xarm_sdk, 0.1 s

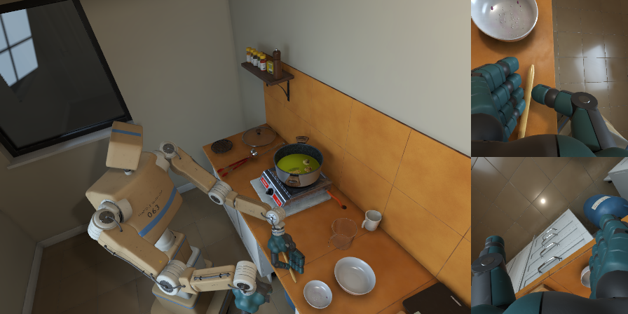R 662 -244 161, 0 0 -100, 0 100 0, 156, tips 0 -96 181, 43 93 184, 14 93 184, -14 93 184, -43 93 184. L 730 1 61, 25 -49 -83, -72 -67 18, 20, tips 0 -15 162, 43 -60 183, 14 -60 183, -14 -60 183, -43 -60 183. Camera 905 -618 1289, -37 69 -62, 92 36 -14
right.set_servo_cartesian([662.0, -243.6, 161.0, -179.9, -0.2, -180.0])
right.set_gripper_position(850)
right.move_thumb(0.0, -95.8, 180.6)
right.move_index(42.7, 92.9, 183.7)
right.move_middle(14.2, 92.9, 183.7)
right.move_ring(-14.2, 92.9, 183.7)
right.move_little(-42.7, 92.9, 183.7)
left.set_servo_cartesian([729.6, 0.7, 60.8, 167.9, -31.5, -40.4])
left.set_gripper_position(107)
left.move_thumb(0.0, -15.0, 162.0)
left.move_index(42.7, -60.5, 183.5)
left.move_middle(14.2, -60.5, 183.5)
left.move_ring(-14.2, -60.5, 183.5)
left.move_little(-42.7, -60.5, 183.5)

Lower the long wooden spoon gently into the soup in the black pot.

right.set_servo_cartesian([662.0, -243.4, 161.1, -179.9, -0.1, -180.0])
left.set_servo_cartesian([707.6, -9.4, 58.8, 168.3, -29.4, -47.1])
left.set_gripper_position(106)
left.move_thumb(0.0, -15.4, 161.7)
left.move_index(42.7, -60.0, 183.3)
left.move_middle(14.2, -60.0, 183.3)
left.move_ring(-14.2, -60.0, 183.3)
left.move_little(-42.7, -60.0, 183.3)
